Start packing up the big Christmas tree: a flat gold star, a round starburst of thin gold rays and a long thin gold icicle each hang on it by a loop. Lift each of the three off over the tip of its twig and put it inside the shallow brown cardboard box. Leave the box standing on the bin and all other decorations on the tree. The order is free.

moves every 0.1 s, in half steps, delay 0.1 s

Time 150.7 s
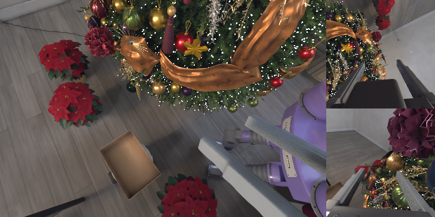C568 R547514356416543533530487595080e689514296 L520542263448547571415466460080e655508236

hold
R500498500 L500502500
Re498504502 L500508500e500506500
Re496510502 L500514500e500514500
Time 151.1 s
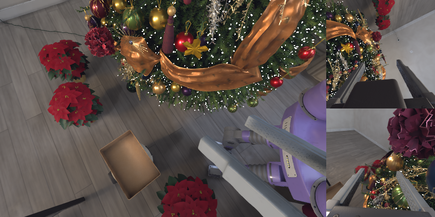C568 R547514356416543533530487595080e689514296 L520543263448547571415466460080e654508236

Re494516503 L502518500e500520500
Re492518503 L502522500e500524500
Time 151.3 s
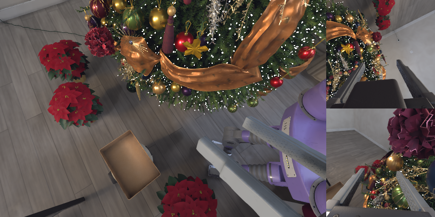C568 R547514356416543533530487595080e688515296 L519544263448547571415466460080e654509236

Re488522503 L500528500e500528500
Re488524505 L498532500e500532500
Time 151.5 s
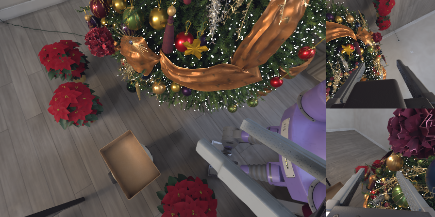C568 R547514356416543533530487595080e688517297 L520547263448547571415466460080e655512236

R500498500e486526505 L500534500e500534500
Re484528505 L500536500e500536500
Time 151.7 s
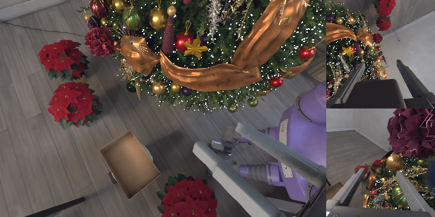C568 R547514356416543533530487595080e686520297 L520551263448547571415466460080e655515235

Re481530506 L500538500e500538500
Re481530506 L500540500e500538500
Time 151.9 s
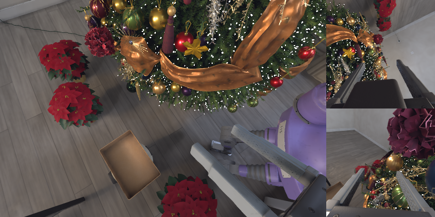C568 R547514356416543533530487595080e684523298 L520555263448547571415466460080e655519235

Re479530506 L500540500e500536500
Re479530506 L498540500e498536500
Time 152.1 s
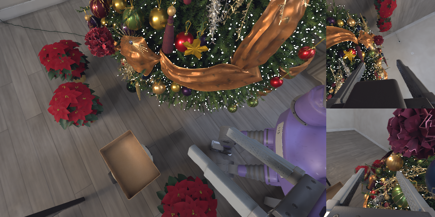C568 R547514356416543533530487595080e682526299 L520559263448547571415466460080e655524235

Re477530508 L498538500e498538502
Re477530506 L500534500e500536502
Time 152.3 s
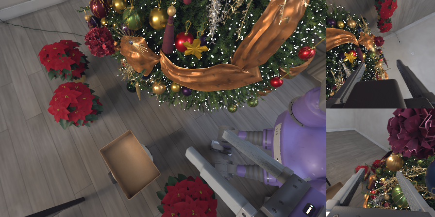C568 R547514356416543533530487595080e680529299 L520564263448547571415466460080e654528235

R500500500e479526506 L500530500e500532502
R500502500e484522505 L500526500e500526502
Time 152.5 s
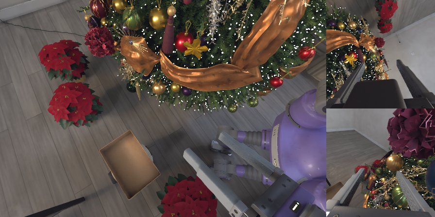C568 R547514356416543533530487595080e677533300 L519568263448547571415466460080e654532236

Re488518505 L500520500e500520502
L500514500e500514502
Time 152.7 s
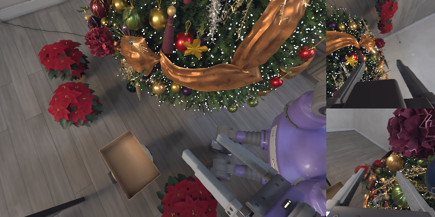C568 R547514356416543533530487595080e675535301 L519571263448547571415466460080e654535236

L500508500e500508500
hold
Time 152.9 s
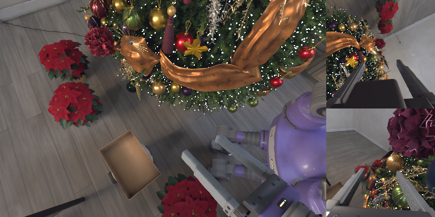C568 R547514356416543533530487595080e674537301 L519572263448547571415466460080e654537236

hold
L503502510494504503500
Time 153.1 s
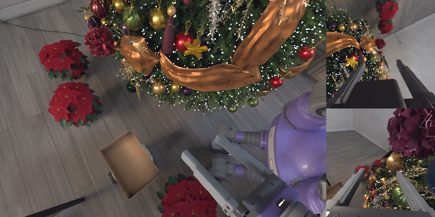C568 R547514356416543533530487595080e673537301 L519573263448547571415466460080e654537236

L508506523487510507500
L513508535483516513500
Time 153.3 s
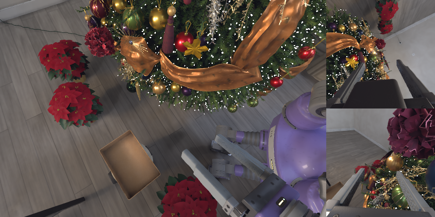C568 R547514356416543533530487595080e673537301 L520573264448548571415464462080e654537236

L514510541479518514500
L514512545477520516500
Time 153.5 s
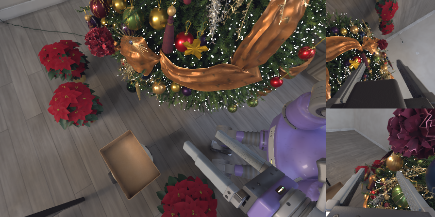C568 R547514356416543533530487595080e673537301 L521574268450550571414458469080e655537234

L514510547475520516500
L516510548475520516500
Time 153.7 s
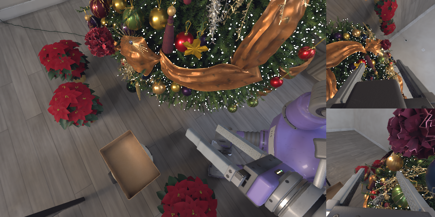C568 R547514356416543533530487595080e673537301 L523575273452553570415451480080e656537231

L516510546477520516500
L516510546477522516500
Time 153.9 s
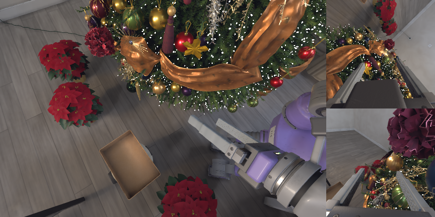C568 R547514356416543533530487595080e673537301 L524576278454558568417444492080e656537228

L514510545475522516500
L514512545475520516500
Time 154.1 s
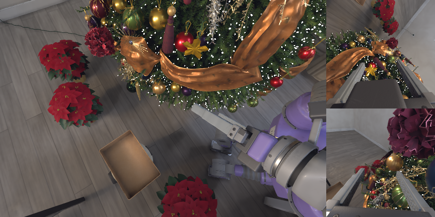C568 R547514356416543533530487595080e673537301 L526577283456561566421439504080e656537225

L514512547477520516500
L514510547477520516500
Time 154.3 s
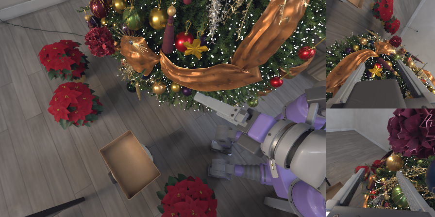C568 R547514356416543533530487595080e673537301 L528578288457565563426435516080e655536222

L514510545475520516500
L514510545475520516500
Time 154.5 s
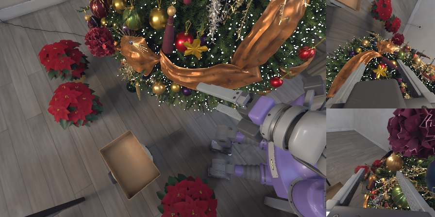C568 R547514356416543533530487595080e673537301 L529579294458568560432433528080e652536220

L514510545475522516500
L512510545477522516500
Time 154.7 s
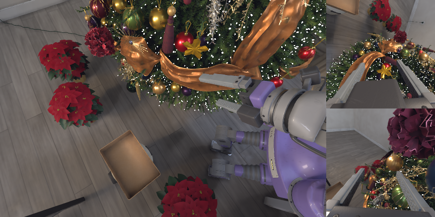C568 R547514356416543533530487595080e673537301 L531581299458571556439432540080e650536217

L512510545477520516460
L514512545475520516500
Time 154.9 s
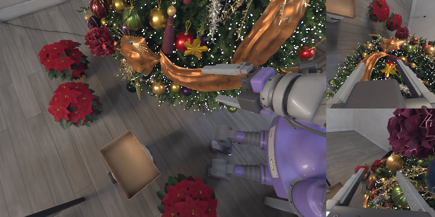C568 R547514356416543533530487595080e673537301 L532582304458574553447433551080e646536216

L514512545475520516500
L512510545475520516500
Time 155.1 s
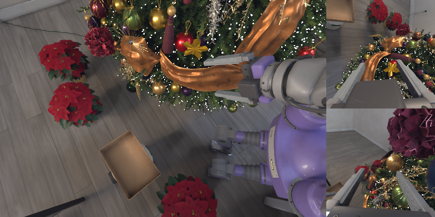C568 R547514356416543533530487595080e673537301 L534583309457576549455435562074e643536215

L512510545477520516500
L512510545477522516500
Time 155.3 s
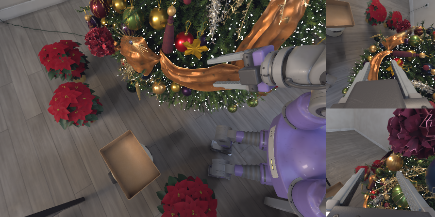C568 R547514356416543533530487595080e673537301 L535584314456578545465439571046e639536216

L510510545475522516500
L510510545475520516500
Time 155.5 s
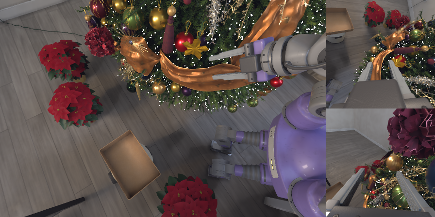C568 R547514356416543533530487595080e673537301 L536585319455579541475444579040e635536217

L510510545477520516500
L510510545477520516500
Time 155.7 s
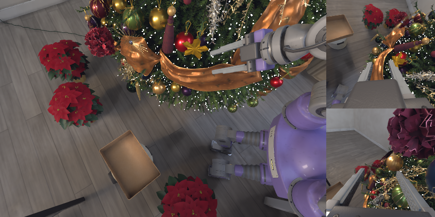C568 R547514356416543533530487594080e673537301 L538586324453580537484451586040e631536220

L510510545475520516500
L510510547475522516500
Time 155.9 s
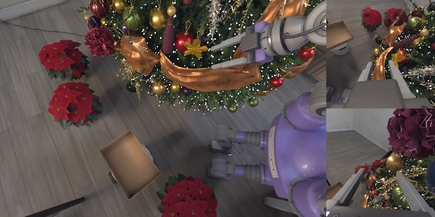C568 R547514356416543533530487594080e673537301 L539587329450580533494459591040e628536223

L510510547475522516500
L510510545475520516500
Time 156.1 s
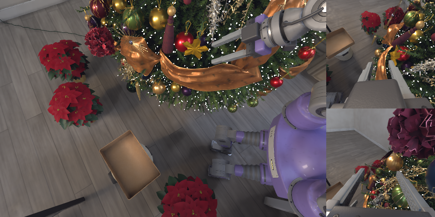C568 R547514356416543533530487594080e673537301 L540589335448580529504468595040e625536227

L508512545477520516500
L506512545477520514500
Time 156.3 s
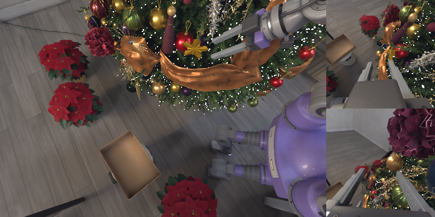C568 R547514356416543533530487594080e673537301 L541590340445580525513478597040e622537231

L504512543477518514500
L503510534481516512500
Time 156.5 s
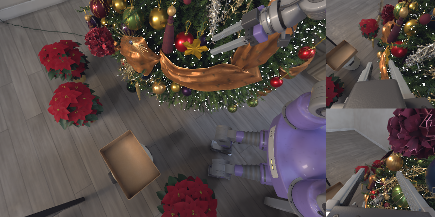C568 R547514356416543533530487594080e673537301 L542591345442579523522488597040e620538236

L502508524487512509500
L499506512
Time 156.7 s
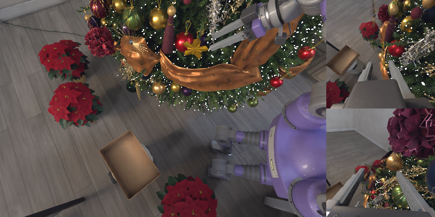C568 R547514356416543533530487595080e673537301 L542592349440577520528497596040e619539240

hold
L500500500500500500500
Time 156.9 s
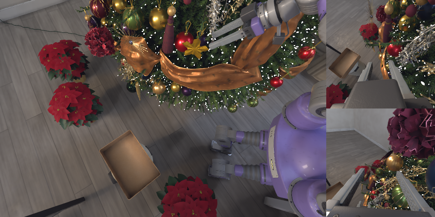C568 R547514356416543533530487595080e673537301 L542593350439577520531500595040e619539241

hold
L500502500
L490512503
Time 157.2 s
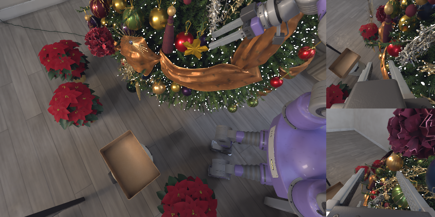C568 R547514356416543533530487595080e673537301 L542593350439577520531500595040e619539241

L479524506
L467538511
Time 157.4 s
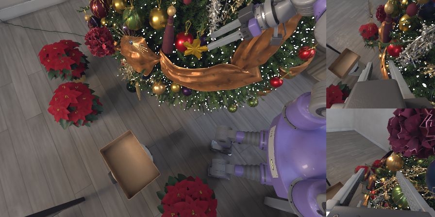C568 R547514356416543533530487595080e673537301 L540595351439577520531500595040e618539242

L461548513
L463546513
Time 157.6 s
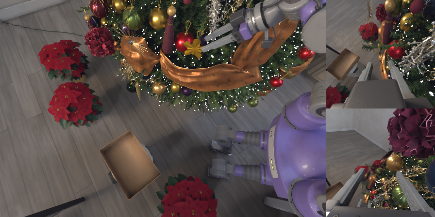C568 R547514356416543533530487595080e673537301 L536599352439577520531500595040e617540244

L469538509
L475532508
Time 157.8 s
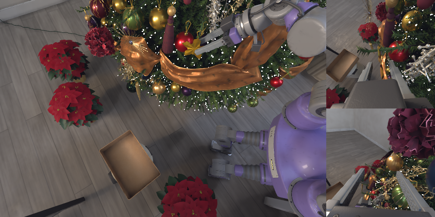C568 R547514356416543533530487595080e673537301 L532604354439576520531500595040e615541247

L481524506
L490514503
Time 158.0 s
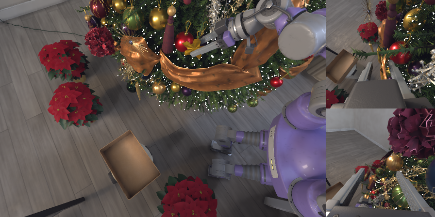C568 R547514356416543533530487595080e673537301 L530608354439577520531500595040e614542249

hold
hold
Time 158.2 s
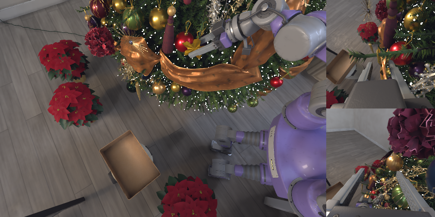C568 R547514356416543533530487595080e673537301 L529609354439577520531500595040e613543250

L500498500500502500467
hold
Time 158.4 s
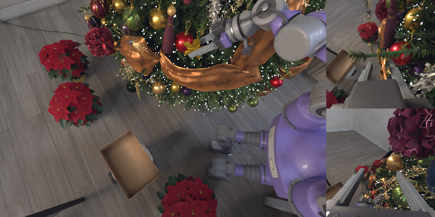C568 R547514356416543533530487595080e673537301 L529609354439577520531500595040e613543250

L500500500
hold
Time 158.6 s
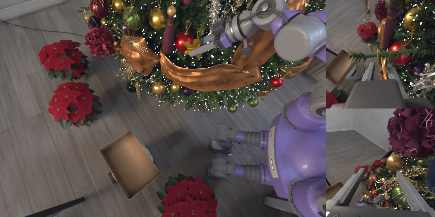C568 R547514356416543533530487595080e673537301 L529609354439577520531500595021e613543250

hold
hold
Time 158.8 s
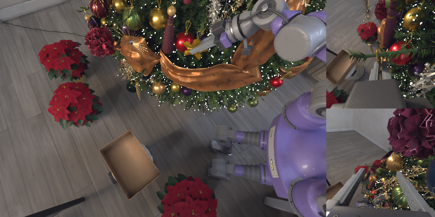C568 R547514356416543533530487595080e673537301 L529609354439577520531500595006e613543250

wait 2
L498494496
L497488490
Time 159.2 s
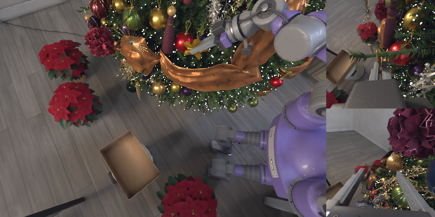C568 R547514356416543533530487595080e673537301 L529609354439577520531500595006e613543250

L495488484
L494492477
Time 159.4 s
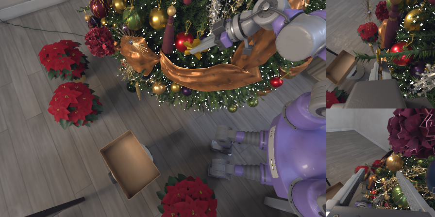C568 R547514356416543533530487595080e673537301 L529607353439577520531500595006e613542249

L490492473
L491488471
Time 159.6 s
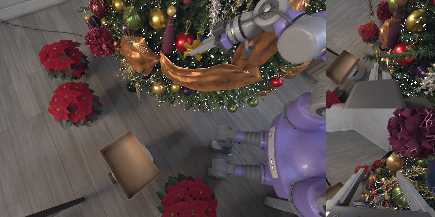C568 R547514356416543533530487595080e673537301 L528606350439577520531500595006e614542247

L489488465
L486488459
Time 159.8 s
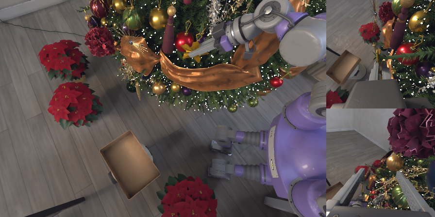C568 R547514356416543533530487595080e673537301 L527605347439577520531500595006e615541245

L486492457
L487496461
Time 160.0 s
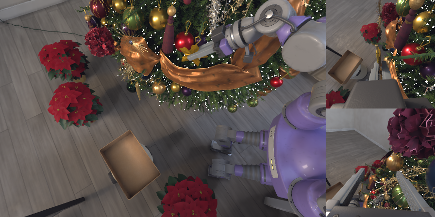C568 R547514356416543533530487595080e673537301 L525604342439577520532500595006e616540242

L492500477
hold
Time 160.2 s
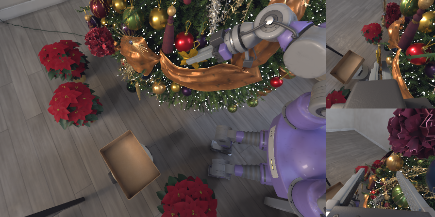C568 R547514356416543533530487595080e673537301 L524603338439577520532500595006e617539239

L500500500
hold
L498502498500498500500
